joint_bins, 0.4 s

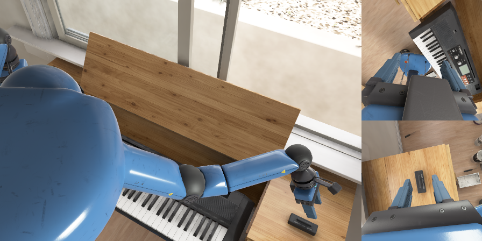R joints 92 38 60 -21 -77 -135, -14 -865 311, -35 -34 -87, -70 72 0, 46. L joints -22 49 65 0 -114 22, 638 -14 421, 0 0 -100, 0 -100 0, 94. Torso joints 742. Camera -321 -333 1231, 63 -19 -76, -27 -96 1

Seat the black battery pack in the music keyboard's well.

128 128 127 128 129 128 125 128 128 127 128 129 128 255 98
